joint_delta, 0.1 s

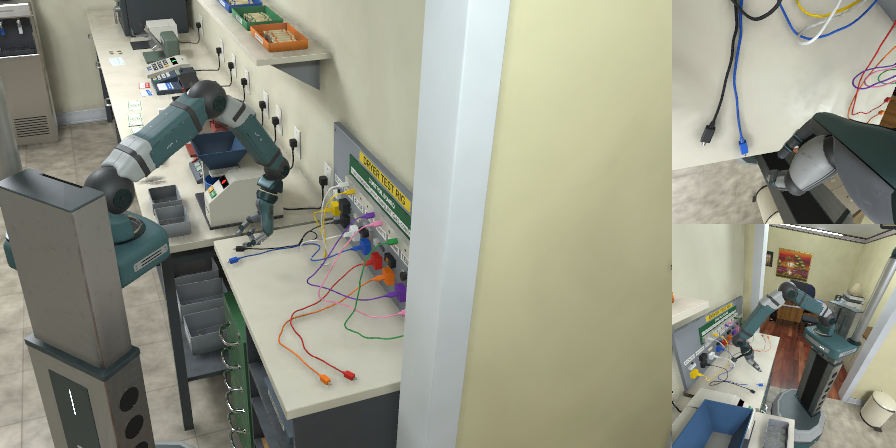R joints 11 59 86 65 70, 487 -42 918, -46 66 -59, -21 -73 -66, 11, tips 15 28 124, 15 66 125, 6 43 74. Torso joints 769. Base. Camera -946 -1194 2007, 75 44 -50, 50 -86 0

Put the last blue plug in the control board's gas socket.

R481529464557635501t500500501i499500500m500500500 B500500500
